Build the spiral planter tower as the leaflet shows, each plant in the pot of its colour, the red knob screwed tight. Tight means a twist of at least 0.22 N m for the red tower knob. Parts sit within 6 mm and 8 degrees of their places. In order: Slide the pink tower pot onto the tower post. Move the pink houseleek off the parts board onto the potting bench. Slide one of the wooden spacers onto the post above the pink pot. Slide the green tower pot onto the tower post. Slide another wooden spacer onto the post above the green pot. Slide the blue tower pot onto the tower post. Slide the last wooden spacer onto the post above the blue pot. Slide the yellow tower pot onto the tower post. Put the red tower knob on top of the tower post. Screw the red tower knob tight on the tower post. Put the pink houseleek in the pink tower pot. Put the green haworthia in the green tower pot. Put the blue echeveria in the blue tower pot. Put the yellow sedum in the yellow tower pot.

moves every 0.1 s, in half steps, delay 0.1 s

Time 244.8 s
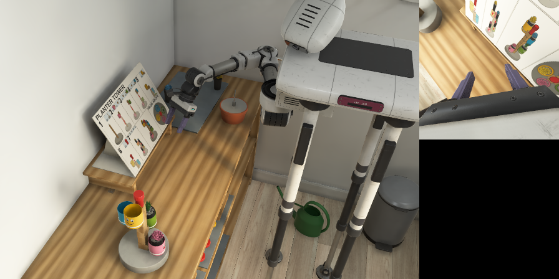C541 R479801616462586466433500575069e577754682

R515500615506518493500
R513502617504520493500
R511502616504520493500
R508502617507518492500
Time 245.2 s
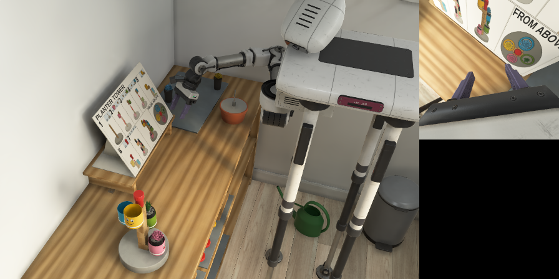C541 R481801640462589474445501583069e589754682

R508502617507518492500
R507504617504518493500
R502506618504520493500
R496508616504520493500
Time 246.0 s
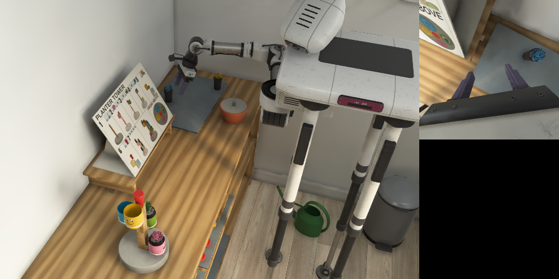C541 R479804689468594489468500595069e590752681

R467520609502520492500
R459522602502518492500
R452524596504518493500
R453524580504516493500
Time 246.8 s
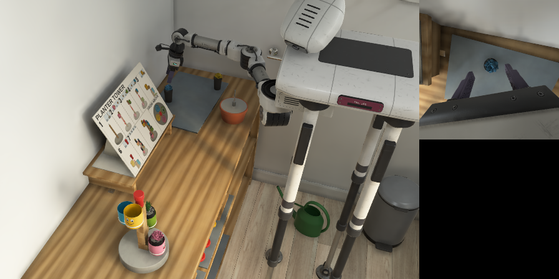C541 R465811721474597496488501599069e560755681

hold
hold
R500500500
hold
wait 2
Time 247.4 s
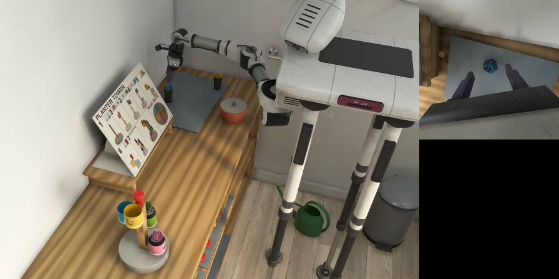C541 R464811721474597497489500599069e560755680

R498518499
R496536499
R496552499
R496556499
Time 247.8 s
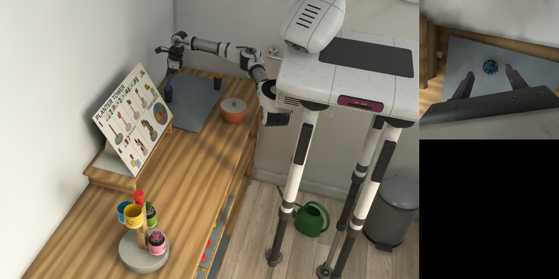C541 R464816721474597497489500599069e560756680

R498556499
R498554499
R500546500
R500536500
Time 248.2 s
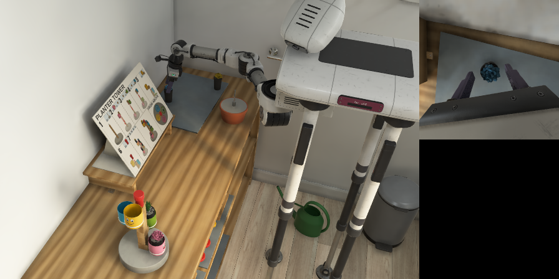C541 R463827721474597497489500599069e559762680

R500520500
hold
hold
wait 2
R500500500498500499495
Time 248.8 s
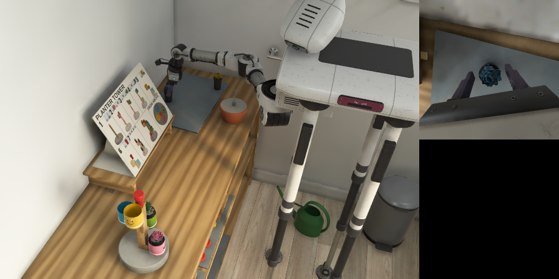C541 R463831721474597497489500599069e558765680

hold
R500500500500500500495
hold
R502498501500500500495
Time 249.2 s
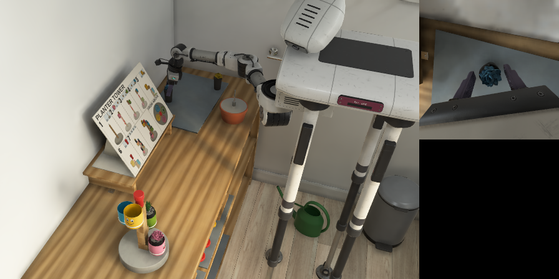C541 R463831721474597497489500599064e558765680

R500500500
hold
hold
R500500500500500500495
hold
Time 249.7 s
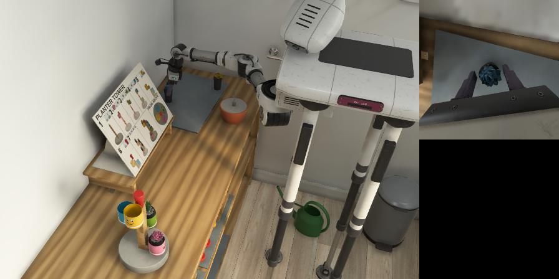C541 R463831721474597497489501599058e558765680

R500500500500500500495
hold
R500500500500500500495
hold
R500486500500500500495
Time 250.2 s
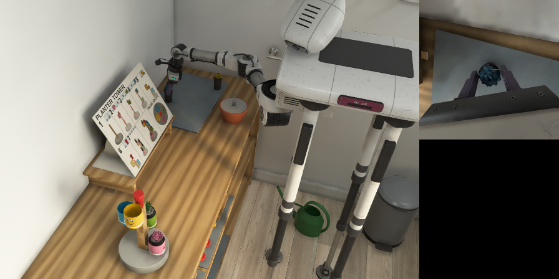C541 R463831721474597497489501599050e558765680

R502462499
R509438490500494500504
R523426471500486500500
R538424451500478500500
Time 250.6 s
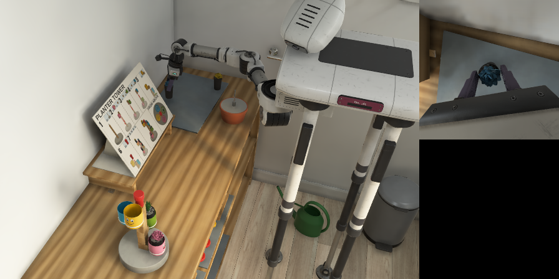C541 R465822720474597496486500599050e560761681

R548430431500472500500
R550438417498468499500
R549442408498466499500
R542448402498466499500
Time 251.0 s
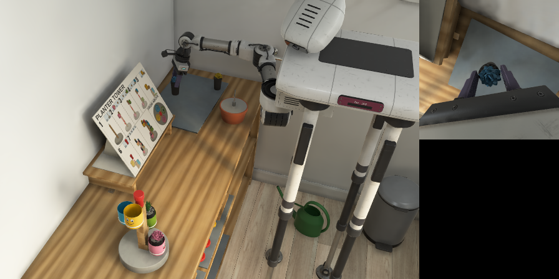C541 R475808705475597492466500594050e574753682

R537452396498466499500
R530458392498466499500
R527462389498466499500
R522466385498464499500
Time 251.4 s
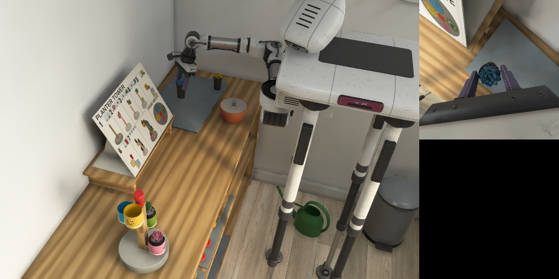C541 R483799684478597486445499583050e585747681

R518468384498464499500
R512472383498466499500
R508476383498466499500
R506478383498466499500
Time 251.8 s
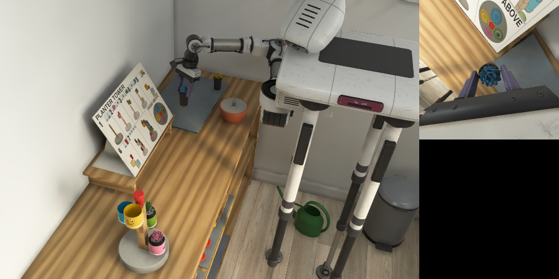C541 R487792660482597481426500567050e588744681

R502480382498466499500
R498482382500466500500
R496484382500466500500
R492484383498466499500
